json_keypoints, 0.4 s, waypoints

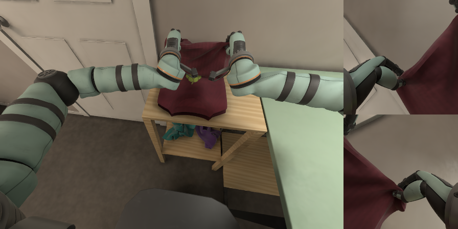R 675 -107 187, 82 4 -58, 58 2 82, 0, tips 18 34 104, 19 48 106, 4 44 105. L 673 82 186, 81 9 -58, -58 -5 -81, 1, tips 6 -33 103, 17 -43 105, 8 -49 107. Base. Camera 181 13 478, 52 11 -85, 15 -99 -3
{"right": {"points": [577.5, -112.0, 256.0, 669.6, -107.7, 178.6, 681.2, -107.3, 194.9], "thumb": [18.0, 34.1, 103.8], "index": [18.7, 48.2, 106.4], "middle": [3.7, 43.6, 104.7]}, "left": {"points": [576.0, 72.0, 256.0, 667.0, 81.7, 177.6, 679.1, 82.8, 194.7], "thumb": [5.9, -32.6, 103.2], "index": [17.3, -43.1, 104.8], "middle": [7.9, -49.2, 107.1]}, "base": [0.0, 0.0, 0.000]}

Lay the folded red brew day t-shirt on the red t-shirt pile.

{"right": {"points": [474.8, -110.3, 182.8, 576.1, -105.7, 117.8, 585.4, -105.2, 135.4], "thumb": [16.9, 62.3, 88.5], "index": [15.3, 23.4, 93.8], "middle": [4.1, 34.9, 99.5]}, "left": {"points": [474.6, 72.6, 181.4, 575.7, 82.7, 116.7, 584.9, 83.6, 134.4], "thumb": [15.9, -62.4, 88.3], "index": [16.0, -24.4, 94.3], "middle": [4.2, -34.1, 99.1]}, "base": [-0.1, 0.0, 0.000]}
